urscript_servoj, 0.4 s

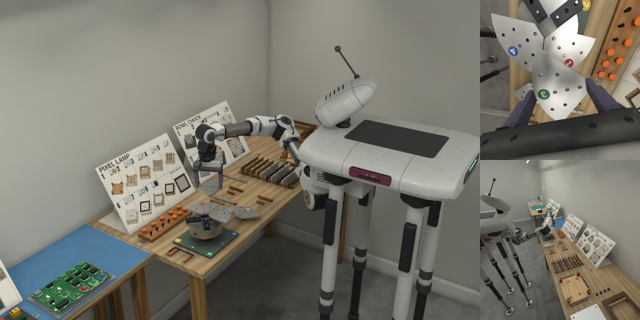R joints 39 113 -75 106 -64 98 -43, 658 145 1048, 0 0 -100, 91 42 -1, 83. Torso joints 581. Base. Camera -488 1559 2063, 51 -73 -45, -82 -57 -2
servoj([0.6839, 1.9700, -1.3040, 1.8475, -1.1088, 1.7037, -0.7526])
rq_move(62)
set_torso([0.581])
set_base([0.000, 0.000, 0.0000])

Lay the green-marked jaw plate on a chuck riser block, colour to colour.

servoj([0.5482, 1.9757, -1.2903, 1.8805, -1.0931, 1.6972, -0.0375])
rq_move(84)
